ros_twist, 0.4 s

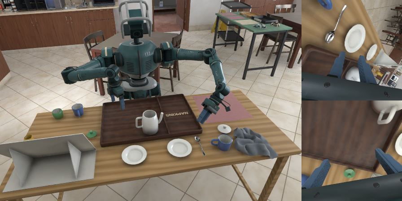R 424 -169 186, 1 1 -100, 87 49 2, 102. L 618 277 134, 30 -64 -71, 31 -64 71, 30. Base. Camera 1436 -107 863, -82 11 -56, 16 99 -4

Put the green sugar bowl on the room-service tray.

right_twist: {linear: {x: -0.081, y: -0.198, z: 0.002}, angular: {x: -0.01, y: -0.01, z: -0.16}}
right_gripper: {position: 0.102}
left_twist: {linear: {x: 0.000, y: 0.000, z: 0.000}, angular: {x: 0.00, y: 0.00, z: 0.00}}
left_gripper: {position: 0.030}
cmd_vel: {linear: {x: 0.000, y: 0.000}, angular: {z: 0.000}}
